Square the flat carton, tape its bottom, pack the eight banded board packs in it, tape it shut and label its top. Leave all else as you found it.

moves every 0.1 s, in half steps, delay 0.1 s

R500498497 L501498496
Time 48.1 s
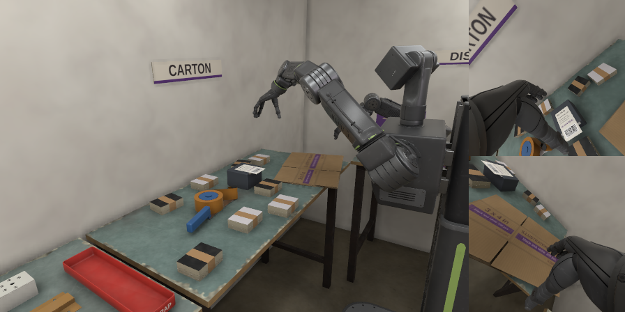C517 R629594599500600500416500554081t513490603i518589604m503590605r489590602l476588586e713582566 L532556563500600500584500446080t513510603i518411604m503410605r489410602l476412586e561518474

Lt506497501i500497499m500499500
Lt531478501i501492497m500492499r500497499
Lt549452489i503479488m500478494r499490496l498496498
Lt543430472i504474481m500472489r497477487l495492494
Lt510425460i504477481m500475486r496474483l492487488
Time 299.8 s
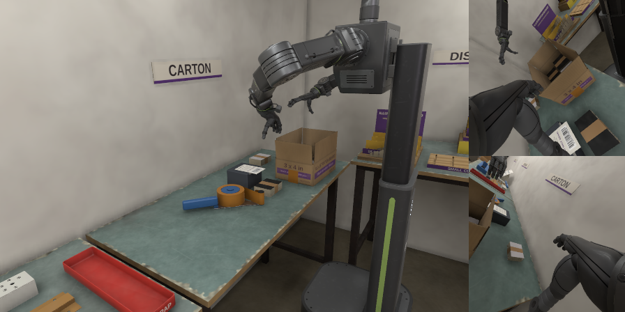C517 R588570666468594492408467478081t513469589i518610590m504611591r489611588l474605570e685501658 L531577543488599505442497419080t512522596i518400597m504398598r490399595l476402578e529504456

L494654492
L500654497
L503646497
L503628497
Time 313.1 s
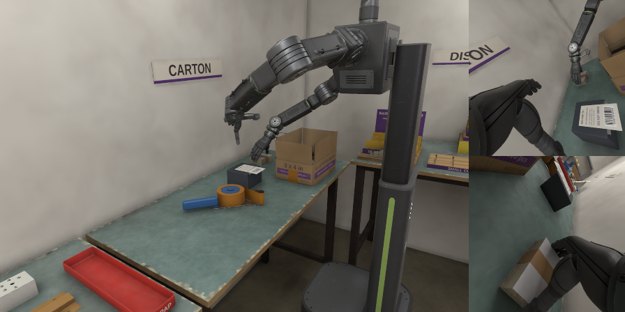C517 R530626637477595521437503422081t513480598i518595602m504591604r490591601l477585587e614543638 L498570541497594534507534406080t513529591i518393592m503392593r490392591l475397572e534500450

Rt499508502i500485505r500499500
R503496500t499509503
R504494501t500510503i500485505m500497500
R501488501t500511504i500485505m500496501
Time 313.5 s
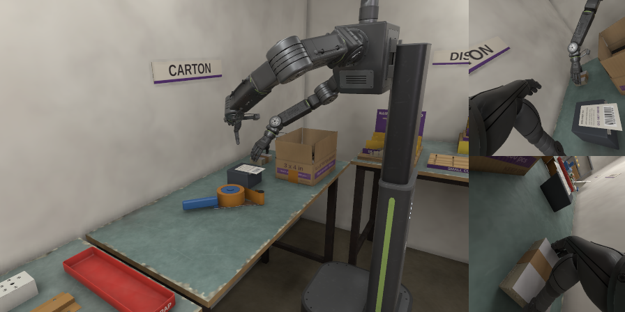C517 R530625637477595521437503422081t514481599i518594602m504591604r490591601l477585587e614543638 L498570541497594534507534406080t513529591i518393592m503392593r490392591l475397572e534500450

R501470501e503478523
R503448500t498512504i500484505m500495501e509468539
R503414500e519448558
R506382500t497513504i499482506m500493501r500498501
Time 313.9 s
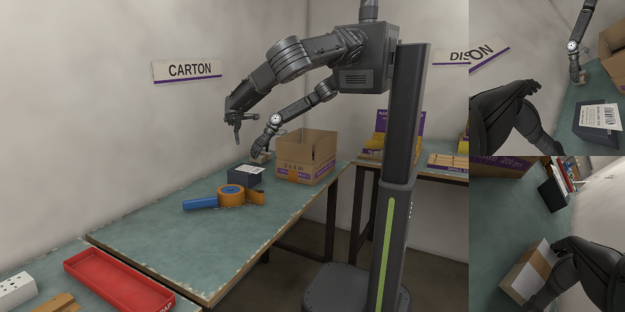C517 R529618637478595522437503422081t514482600i518594602m504591604r490591601l477585587e616539644 L498570541497594534507534406080t513529591i518393592m503392593r490392591l475397572e534500450

R506360500
R504350499t498514504r500497501
R504348499t500517504i500484503m500489501r500495502l500499501
R504350499t501517502i500489499m500491500l500496502e518426545
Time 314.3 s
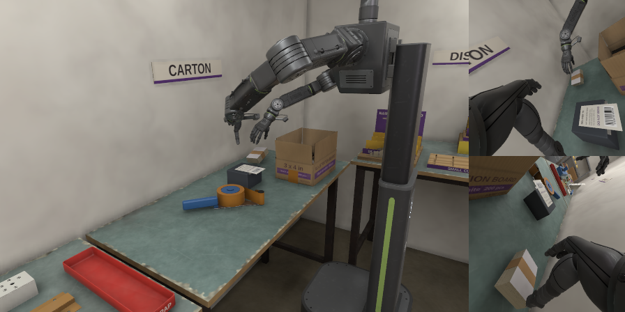C517 R529595637477595522437503422071t512495604i517574608m504584605r490588602l477585587e621526655 L498570541497594534507534406080t513529591i518393592m503392593r490392591l475397572e534500450

R506358497t500491498i501511497m500499500r499498500l500503499e513430538
R507400496t500494500i500512497m500501500r499497499l499500500
R506444497t500497500i500510498r500495499l500498501
Ri500501499l500497502
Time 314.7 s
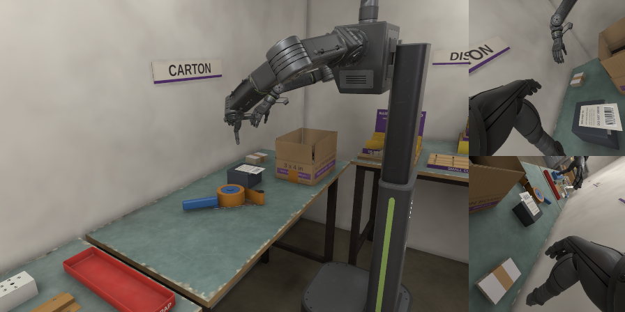C517 R530577636477595522437503422075t513494604i517581606m504581605r489583602l476584588e624517660 L498570541497594534507534406080t513529591i518393592m503392593r490392591l475397572e534500450

Rt500504500r500498500
Rl500499501
R503500500t500498500i500502500m500502500r500502500l500501500
R497536506500504500500t500493499i500507500m500507500r500507500l500505497
R490588513500510500500t500488497i500512497m500513498r500512498l500510494
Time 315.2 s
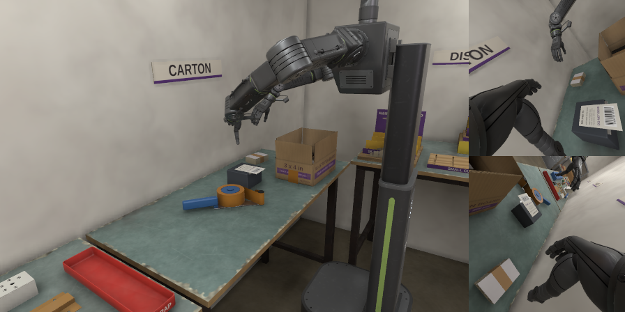C517 R530577636478595522437503422073t513497605i518582605m504582605r490582602l476582589e623518659 L498570541497594534507534406080t513529591i518393592m503392593r490392591l475397572e534500450

R485634519500516500500t500484494i500515493m500516494r500516494l500514490
R482656522500518500500t499483491i500515491m500514492r500516491l499516487
R483658523501518501500t497483489i500518487m500516488r500518488l498515486
R486650520501516501500t500488490m500513490
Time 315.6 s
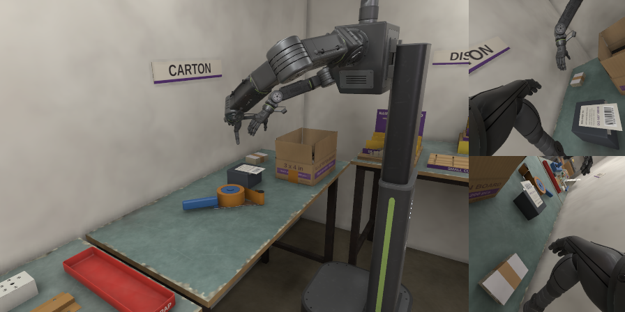C517 R527597639480595523431503428081t512478598i518599598m504599599r489601595l477596579e618529652 L498570541497594534507534406080t513529591i518393592m503392593r490392591l475397572e534500450

R492630514501512501500t501493493
R497606509l499503496
R503572503r500501499
R504540501
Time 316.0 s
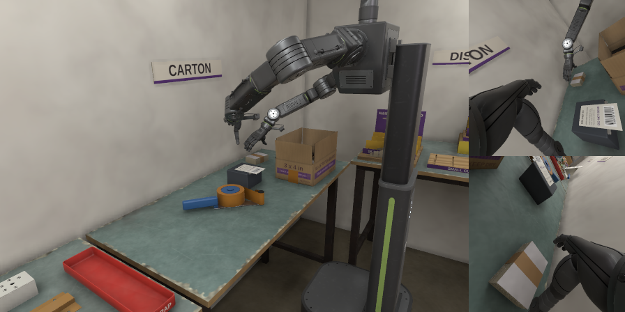C517 R525618642481595524427503432081t512469589i518610590m504610591r489611588l474605571e612539640 L498570541497594534507534406080t513529591i518393592m503392593r490392591l475397572e534500450

hold
hold
hold
hold
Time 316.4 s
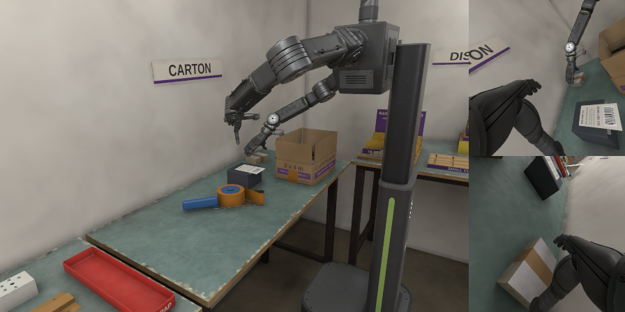C517 R525622642481595525427503432081t512469589i518610590m504611591r489611588l474605571e612541639 L498570541497594534507534406080t513529591i518393592m503392593r490392591l475397572e534500450

R506516503t500503503i500496503m500496503r500496503l501496505
R509530505t500509508i500491508m500491508r500490508l502491509
R510530504t500511509i500489509m500489509r500488509l502489510
Rt500509506i500488508m500489508r500488509l501489509
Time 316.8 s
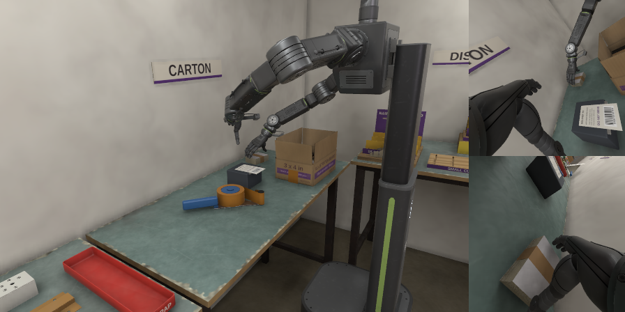C517 R526625643481595524427503432081t512476596i518603596m504603597r489603594l476597579e610543636 L498570541497594534507534406080t513529591i518393592m503392593r490392591l475397572e534500450

Rt500506503i500491506m500487507r500487508l500490508
Rt500504502i500500499m500488506r500487505l500490507
Rt500496499i500498501m500497501r500498501l500495503
Rt500501500i500494502m500502498r500499500l500502499
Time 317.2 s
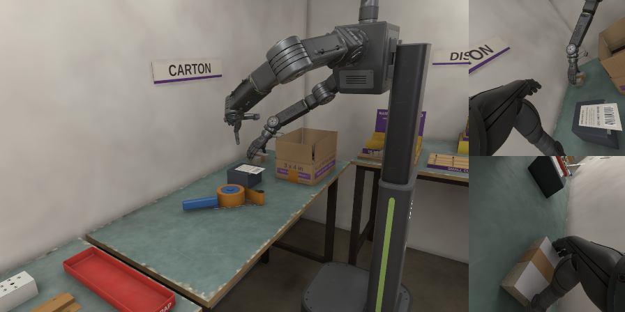C517 R526626642481595524427503432081t513479598i517598599m504593604r489592601l476585587e610543635 L498570540497594534507534406080t513529591i518393592m503392593r490392591l475397572e534500450

Rt500512504i500489504m500501498
Rt501519506i500488504m500496500r500496501
hold
Rt500517505i500486505m500492503l500498501
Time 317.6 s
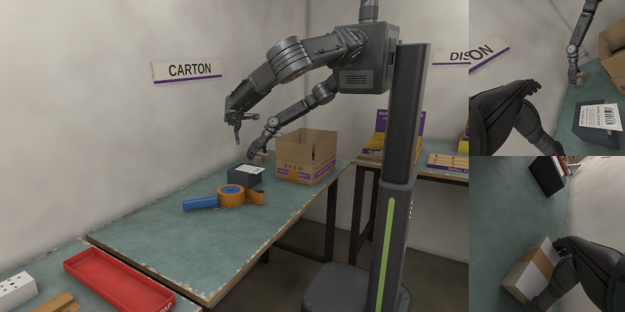C517 R526626643481595525427503432081t513484600i517595600m504594602r489593600l476589585e610543635 L498570541497594534507534406080t513529591i518393592m503392593r490392591l475397572e534500450

Rm500492503
hold
R503498500
R503496500
R503492500
R503486500
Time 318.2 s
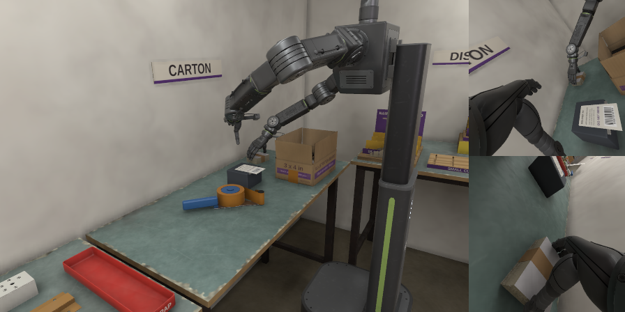C517 R526626643481595525427503432081t513483600i517594601m504593603r489593601l476587586e610543636 L498570541497594534507534406080t513529591i518393592m503392593r490392591l475397572e534500450

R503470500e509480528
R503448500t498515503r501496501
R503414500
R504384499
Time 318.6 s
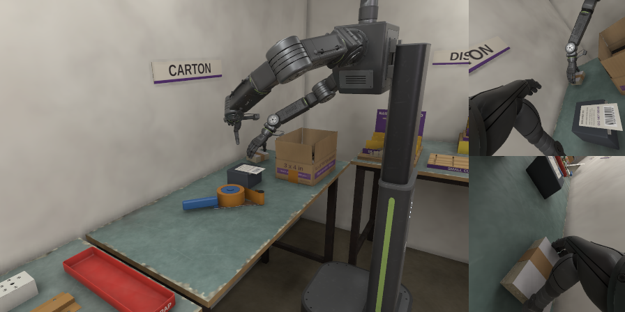C517 R526620643481595525427503432081t514484601i517594601m504593603r489593600l476587586e613538642 L498570541497594534507534406080t513529591i518393592m503392593r490392591l475397572e534500450

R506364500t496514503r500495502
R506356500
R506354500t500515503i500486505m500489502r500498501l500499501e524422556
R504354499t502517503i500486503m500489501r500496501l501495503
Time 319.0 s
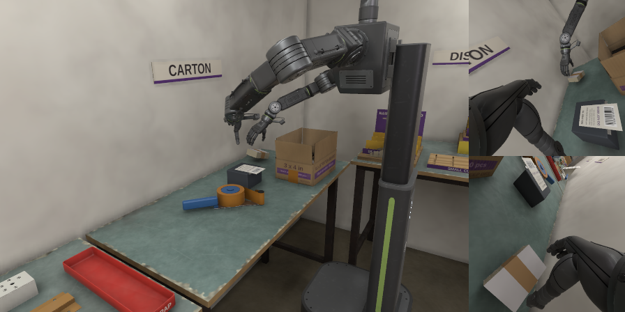C517 R526599643481595525427503432075t511497604i517582605m504587605r490588602l476587586e619526654 L498570541497594534507534406080t513529591i518393592m503392593r490392591l475397572e534500450

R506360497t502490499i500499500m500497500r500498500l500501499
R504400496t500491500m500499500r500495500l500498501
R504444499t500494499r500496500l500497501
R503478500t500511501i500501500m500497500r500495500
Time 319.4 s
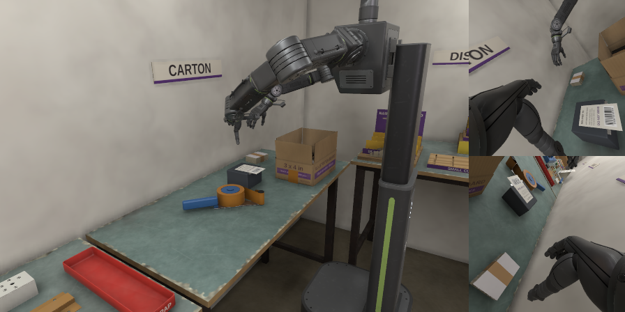C517 R526579642481595525427503432073t513494605i517579606m504581605r490585602l477584588e621517659 L498570541497594534507534406080t513529591i518393592m503392593r490392591l475397572e534500450

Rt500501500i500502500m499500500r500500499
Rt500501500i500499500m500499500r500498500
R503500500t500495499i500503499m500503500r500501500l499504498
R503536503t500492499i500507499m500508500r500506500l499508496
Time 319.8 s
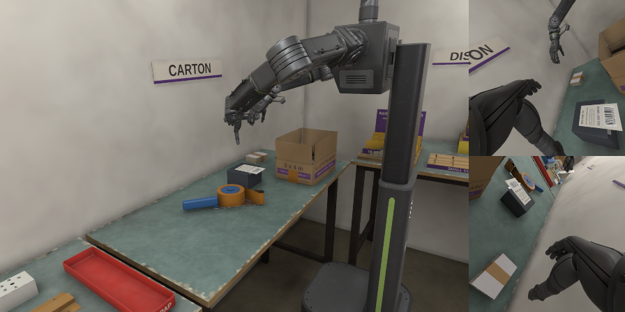C517 R526578642481595525427503432069t512499605i517580606m503580605r490582602l477579590e621517659 L498570541497594534507534406080t513529591i518393592m503392593r490392591l475397572e534500450

R501588504500498500500t500487496i501513496m500514498r500512498l499513492
R500630508t500484493i500516493m500517494r500516494l499516490
R499652510500498500500t500484491i500516490m500516491r500516491l499517488
R500654511501498501500t497484489i500518487m500518487r500518488l498515487
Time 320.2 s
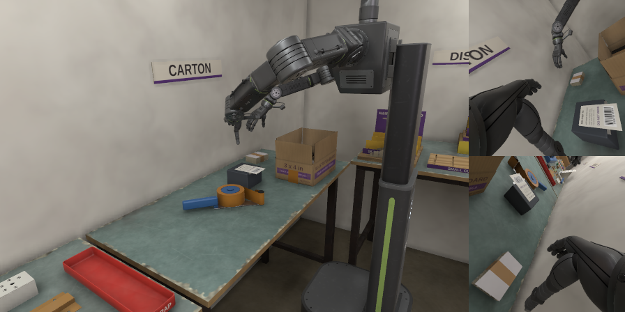C517 R526592643481595524427503431081t513483600i518594601m503596602r490596599l477592583e618526654 L498570541497594534507534406080t513529591i518393592m503392593r490392591l475397572e534500450

R502646510501498501500t498488490
R503624506
R504602501t500497497l499504495
R506570500t502499499i500501500r500501499
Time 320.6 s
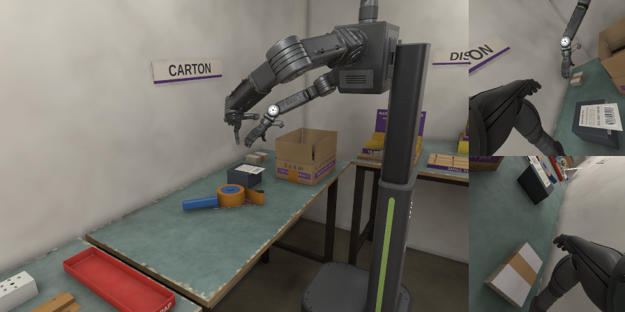C517 R525615645481595524428503431081t511470590i518609590m503610591r490611588l475603572e613538642 L498570541497594534507534406080t513529591i518393592m503392593r490392591l475397572e534500450

hold
hold
hold
hold
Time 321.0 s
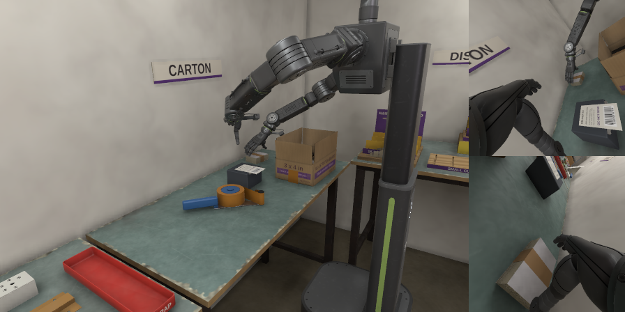C517 R525621645481595524428503431081t513469589i518610590m503611591r489611588l474606569e611541638 L498570541497594534507534406080t513529591i518393592m503392593r490392591l475397572e534500450

R506516503t500500501i500498501m500499501r500498501l500499502
R509530505t500506506i500493506m500493506r500493506l502494507
R510530504t500511509i500488509m500488509r500488509l502490511
Rt500511508i500488509m500488509r500488509l502490510
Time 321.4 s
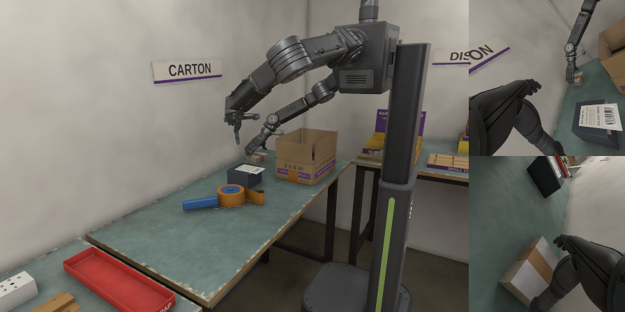C517 R526625645481595524428503431081t513472593i518606593m503607594r490607591l475602574e609542635 L498570541497594534507534406080t513529591i518393592m503392593r490392591l475397572e534500450

Ri500487508m500488508r500487508l501489509
Rt500504502i500501499m500488506r500487506l501490508
R506500503t500498499m500488504r500487504l500491506
Rt500498497i500495502m500501499r500501500l500498501
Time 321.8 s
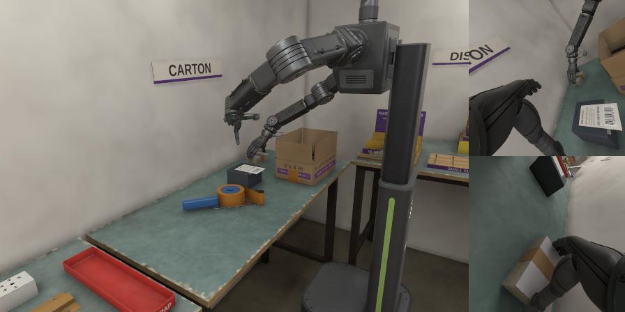C517 R526626645480595524428503431081t513479598i517599599m503594603r489593600l477589585e609543634 L498570540497594534507534406080t513529591i518393592m503392593r490392591l475397572e534500450

Rt500503501i500491505m500502499r500502499
Rt499508503i500488506m500501500r500498501l500502499
Rt500507503i500490504m500495501r500499500l500501500
Rt500508503i500490504m500494502l499500500
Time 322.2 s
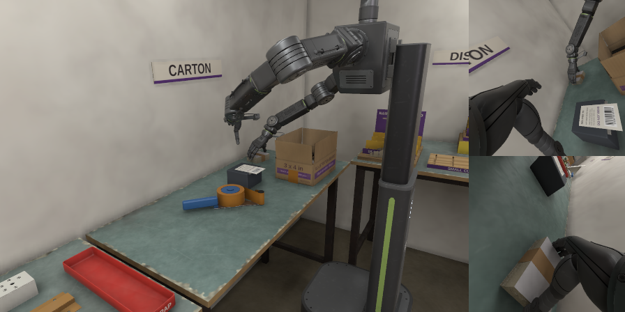C517 R526626646480595524428503431081t513481598i517595601m503594603r489592601l477586587e609543634 L498570541497594534507534406080t513529591i518393592m503392593r490392591l475397572e534500450

Rt501509504i500489505l500499501
Rt500509504i500489505m500495502
R503498500t500510503i500487505
R503496500t500512504i500484506
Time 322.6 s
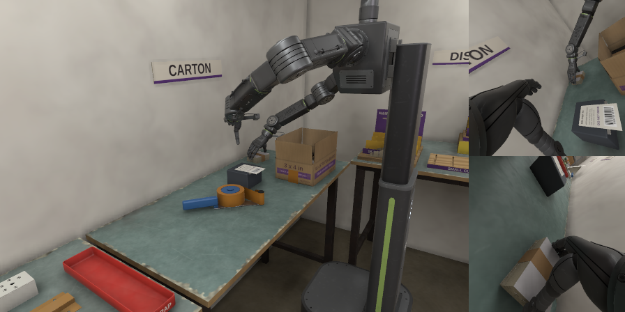C517 R526626646480595524428503431081t513481599i517597601m503592604r489593600l477585587e609542634 L498570541497594534507534406080t513529591i518393592m503392593r490392591l475397572e534500450

R503494500
R503488500t500513504i500483506m500494501r500499500
R503472500t500515504e512482528
R503450500
